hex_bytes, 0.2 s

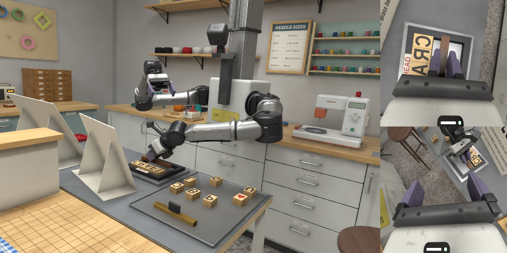R -120 103 1221, 38 63 -67, -90 8 -43, 94. L -134 348 1036, -58 69 43, 59 0 81, 17. Base. Camera 409, 1 20 98, 100 -6 0

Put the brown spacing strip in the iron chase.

8008008008008008000007F2800811800800800FFF800800800
